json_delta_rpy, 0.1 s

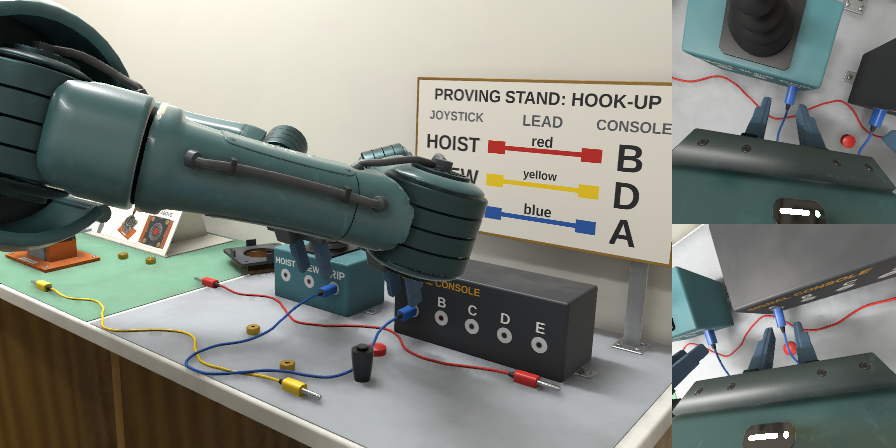R 601 -176 87, 43 14 -89, -5 -98 -18, 27. L 605 -2 88, 40 7 -92, 4 -100 -6, 36. Base. Camera -187 -717 406, 74 63 -23, 65 -76 0

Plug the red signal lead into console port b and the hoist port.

{"right": {"position": {"x": -4.4, "y": -7.4, "z": 4.1}, "rotation": {"roll": 0.8, "pitch": -0.3, "yaw": -4.4}}, "left": {"position": {"x": -2.6, "y": 13.5, "z": 4.7}, "rotation": {"roll": -0.1, "pitch": -0.1, "yaw": 3.6}}}
